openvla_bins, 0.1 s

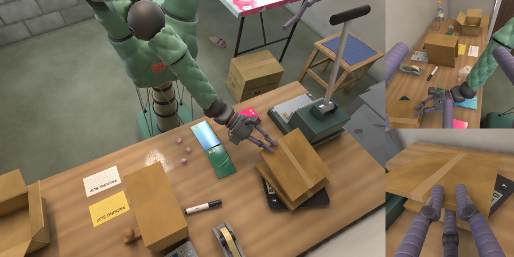R 271 65 781, 81 58 -6, -41 49 -77, 18. L 225 -287 538, -73 67 -13, -67 -74 -2, 102. Camera 819, 0 -53 -85

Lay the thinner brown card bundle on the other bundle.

128 129 131 128 128 128 0 128 128 128 128 128 128 255
